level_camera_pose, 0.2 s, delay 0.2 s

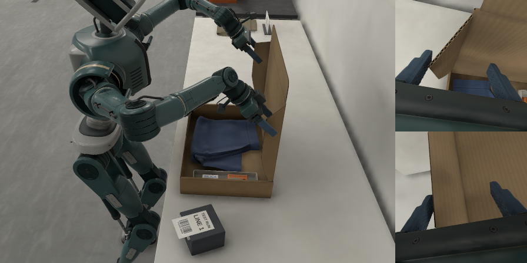R 229 680 926, 71 71 -1, 0 1 100, 90. L 251 675 1382, 71 70 -8, -11 0 -99, 90. Base. Camera 1811, 1 61 79, 100 -1 0
R557670482571571499500501600090 L563669595571570492489500401090 B500500500

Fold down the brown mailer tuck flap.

R554666482571571499501501600085 L559666596571570492489500401085
